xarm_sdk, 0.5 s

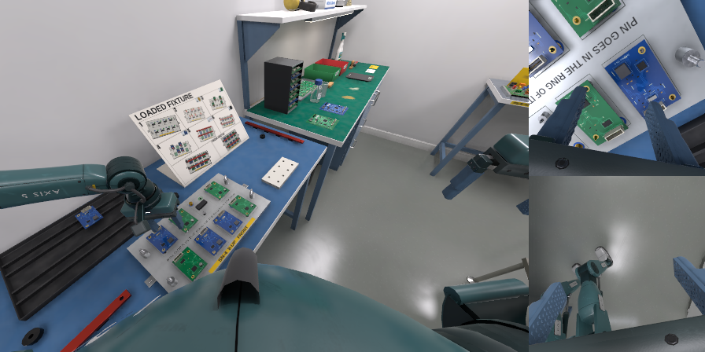R 266 -446 269, 0 0 -100, -39 -92 0, 110. L 389 244 71, 0 -1 -100, -2 100 -1, 61. Base. Camera 110 -8 535, 70 -7 -72, -10 -99 0
right.set_servo_cartesian([265.9, -445.7, 268.6, 179.7, 0.1, -22.8])
right.set_gripper_position(850)
left.set_servo_cartesian([388.9, 244.3, 70.6, -179.5, -0.2, -178.7])
left.set_gripper_position(471)
base.move(0.0, 0.0, 0.0)

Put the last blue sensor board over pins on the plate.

right.set_servo_cartesian([266.0, -445.8, 268.7, 179.8, 0.2, -22.8])
left.set_servo_cartesian([423.6, 350.8, 74.7, -179.6, -0.2, -225.4])
base.move(0.1, -0.1, 0.0)
